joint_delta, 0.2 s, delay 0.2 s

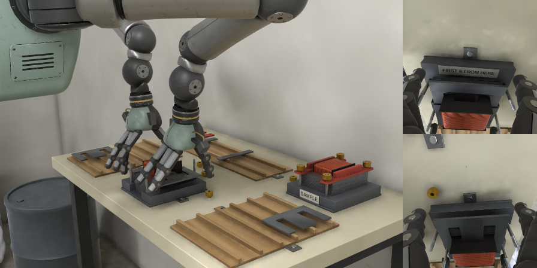R joints 91 36 -117 129 -60 -15 -3, 359 -111 52, 1 15 -99, -100 -1 -1, 126, tips 0 -74 145, 23 100 132, 0 72 147, -23 103 129. L joints 89 26 -113 124 -63 -15 6, 358 56 49, 0 -13 -99, 100 2 0, 126, tips 0 73 145, 23 -103 129, 0 -72 147, -23 -102 129. Torso joints 813. Base. Camera -221 -1081 470, 53 81 -27, 83 -55 -3

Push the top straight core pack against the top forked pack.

R500499500500500500501479t500513499i500503497m500487499r500500500 L500500500500500500500477t500486499i500500500m500513499r500500500 B500500500
